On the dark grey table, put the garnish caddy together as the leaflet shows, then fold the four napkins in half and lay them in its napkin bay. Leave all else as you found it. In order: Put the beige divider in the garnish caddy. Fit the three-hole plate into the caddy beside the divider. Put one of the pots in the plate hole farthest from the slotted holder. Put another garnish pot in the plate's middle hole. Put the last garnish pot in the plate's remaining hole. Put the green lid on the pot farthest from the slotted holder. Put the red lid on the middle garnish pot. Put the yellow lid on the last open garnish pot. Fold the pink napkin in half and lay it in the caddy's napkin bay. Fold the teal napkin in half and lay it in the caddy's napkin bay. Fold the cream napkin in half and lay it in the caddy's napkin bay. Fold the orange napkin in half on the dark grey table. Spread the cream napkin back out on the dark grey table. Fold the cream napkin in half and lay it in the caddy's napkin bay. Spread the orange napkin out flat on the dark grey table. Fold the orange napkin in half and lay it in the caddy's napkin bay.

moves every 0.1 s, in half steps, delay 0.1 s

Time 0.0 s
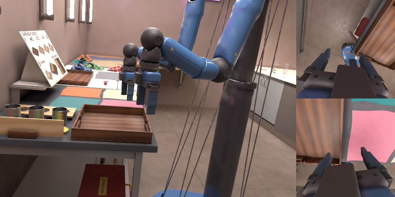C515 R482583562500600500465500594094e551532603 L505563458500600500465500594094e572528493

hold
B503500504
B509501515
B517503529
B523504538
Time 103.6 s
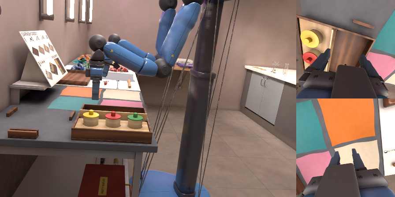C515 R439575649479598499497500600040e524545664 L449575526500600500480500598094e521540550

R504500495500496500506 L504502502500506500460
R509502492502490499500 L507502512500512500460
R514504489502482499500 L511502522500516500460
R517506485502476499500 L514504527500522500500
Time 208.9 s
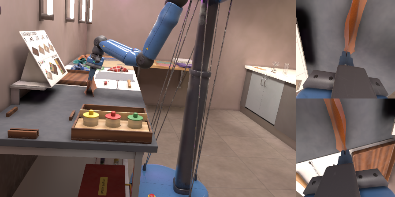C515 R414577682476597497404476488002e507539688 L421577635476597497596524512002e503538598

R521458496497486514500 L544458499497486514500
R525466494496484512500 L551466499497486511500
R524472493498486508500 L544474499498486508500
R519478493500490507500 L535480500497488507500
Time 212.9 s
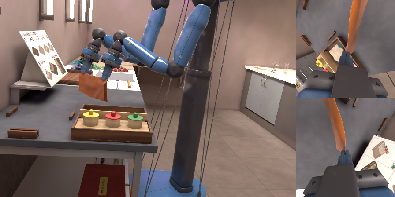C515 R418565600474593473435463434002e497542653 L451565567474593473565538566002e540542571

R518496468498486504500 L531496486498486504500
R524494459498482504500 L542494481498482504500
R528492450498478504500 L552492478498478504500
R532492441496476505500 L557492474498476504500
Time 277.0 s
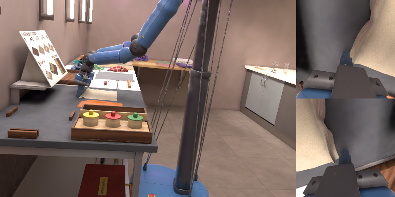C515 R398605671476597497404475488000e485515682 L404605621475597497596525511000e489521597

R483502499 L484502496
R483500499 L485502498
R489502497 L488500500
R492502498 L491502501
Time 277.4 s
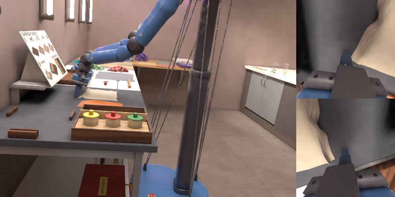C515 R395605671476597497404476488000e480511681 L401605621476597497596524511000e486519598

L493504500
hold
R497502499
hold
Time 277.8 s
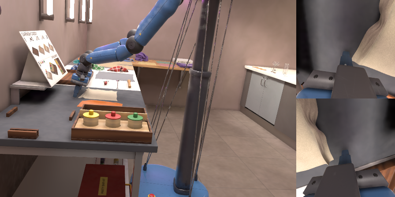C515 R395605671476597497404475488000e479511681 L401605621476597497596524511000e485519598

hold
R500498500500502500500
R504496500500504500500
R510494501
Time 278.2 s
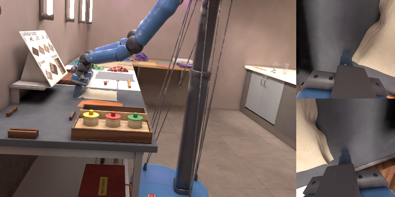C515 R395605671475597497404475489000e481512681 L401605621476597497596524511000e485519598

R516490500499500498500
R523492500500500496500
R528498499501500495500
R528502499
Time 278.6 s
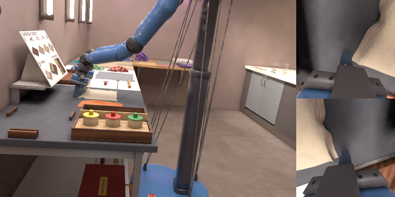C515 R401603671478597497403478489000e487517682 L401605621476597497596524511000e485519598

R524502502501500497500
R520504502
R514506501
R507506500
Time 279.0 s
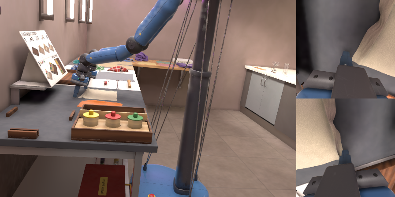C515 R405604671479598498403479489000e493521683 L401605621476597497596524511000e485519598

R505504501
hold
R503502501
hold
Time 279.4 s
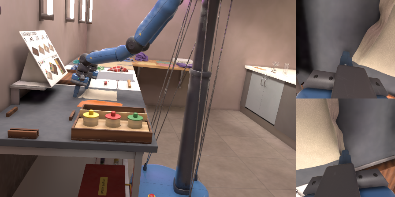C515 R406604671479598498403479489000e494521683 L401605621476597497596524511000e485519598

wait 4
R497502499
hold
hold
R497500499
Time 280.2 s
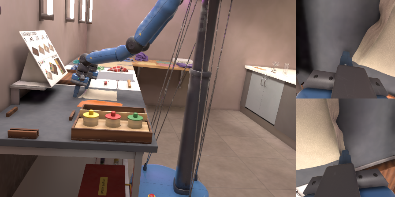C515 R406604671479598498403479489000e494521683 L401605621476597497596524511000e485519598

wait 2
R500504500
R497506499
R497506499
hold
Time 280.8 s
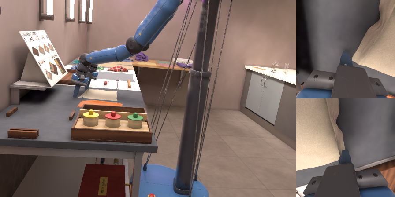C515 R406605671479598498403479489000e493521683 L401605621476597497596524511000e485519598

R498504501
R497506499
hold
hold
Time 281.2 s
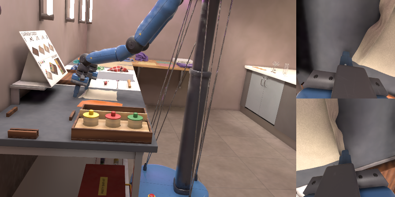C515 R406605671479598498403479489000e493521683 L401605621476597497596525511000e485518598

hold
R497508499
R496508500
R493508500
R487506498
R485506498
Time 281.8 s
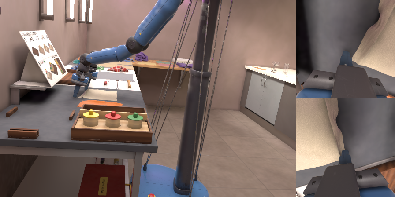C515 R405605671479598498403479489000e491520682 L401605621475597497596525511000e485519598

R483506499
R483506499
R483504499
R483504499
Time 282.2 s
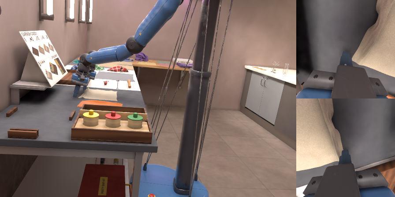C515 R402605671479598498403479489000e487517682 L401605621475597497596525511000e485519598

R485504498
R485504498
R485504498
R487504498
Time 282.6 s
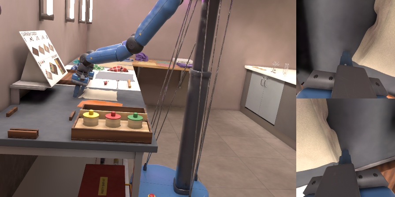C515 R400605670479598498403479489000e483514681 L401605621475597497596525511000e485519598

R488504500
R491504501
R493504500
hold
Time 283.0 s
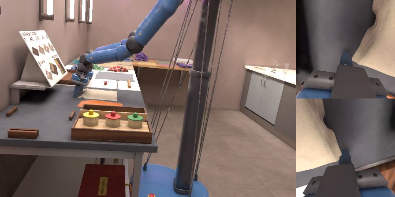C515 R398605670479598498403479489000e481513681 L401605621475597497596525511000e485519598

hold
hold
R498498501 L498498501
R500492500 L498490501
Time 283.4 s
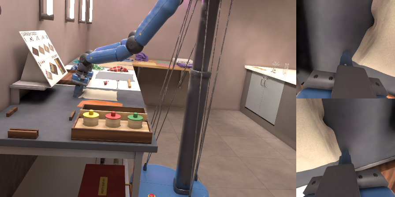C515 R398605670479598498403479489000e482513681 L401605621476597497596525511000e485519598

R502482499 L505480501501500497500
R506474499 L514474503
R513474499 L521472504501502497500
R513476499 L526476505500502496500
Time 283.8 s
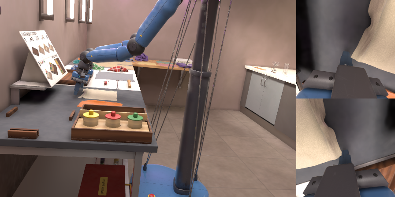C515 R399601670479598498403479489000e487517682 L403600621477597498597523511000e489521597

R509486499 L516486504
L505498501
hold
hold
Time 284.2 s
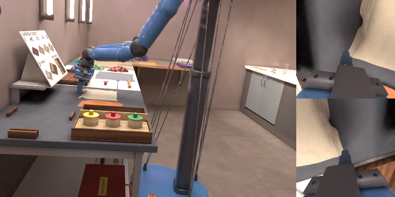C515 R400599670479598498403479489000e489518682 L406599622479598497597521511000e491522596

hold
hold
R503498501
R504498500
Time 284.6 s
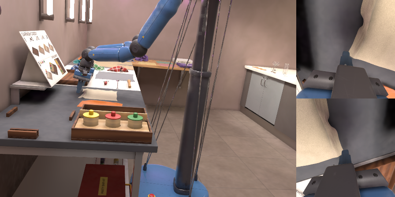C515 R400599670479598498403479489000e489518682 L405599622479598497597521511000e491522597

hold
hold
hold
R510498501499500498540 L510498501501500497540
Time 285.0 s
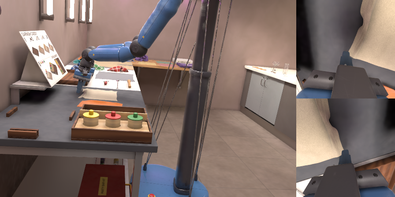C515 R401599670479598498403479489000e489518682 L405599622479598497597521511000e491522597

R523498503500500496540 L521498504500500496540
R535498504501500495540 L535500504501500495540
R546498502502500492539 L547498504502500492540
R556500503501500490500 L557498505501500490540
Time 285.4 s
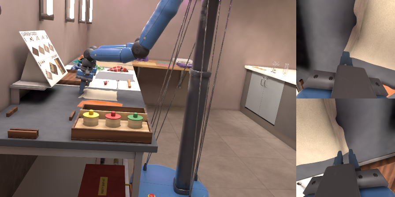C515 R408598671483599498402483489036e495522683 L412599622483599498598517511007e495525595

R561500505500500488500 L561500507500500488539
R564500505502500487500 L564502508502500487500
R562502506502500487500 L564502508502500487500
R557510505502500487500 L558510507502500487500
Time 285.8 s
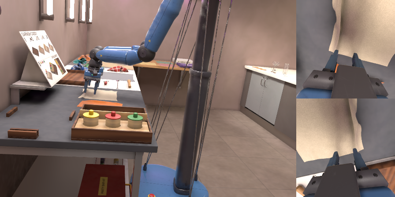C515 R422598672492600499401492489046e504527684 L426599624492600499599508511046e504528594

R550518505502500487500 L550518505502500487500
R534524502 L533522504
R516524500500500496500 L517524501501500495500
R507518500500500496500 L507518500
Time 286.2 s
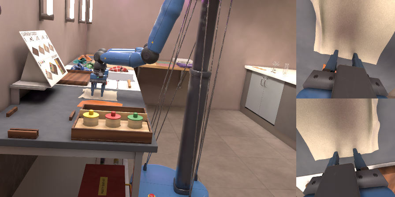C515 R430603672498600499401498489046e508528684 L434603625499600500599501511046e507529593

R503510501501500497500 L503510501
L501506502499500498500
hold
hold
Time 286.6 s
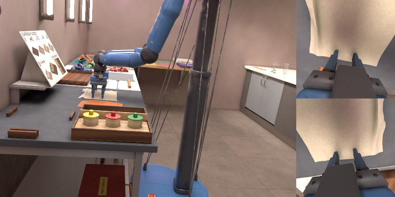C515 R430605672500600500401500489046e507528684 L434605625500600500599500511046e506529593

R500500500
L502500499
R500502500 L502504499
R500506500 L500508500
R500506500 L500508500
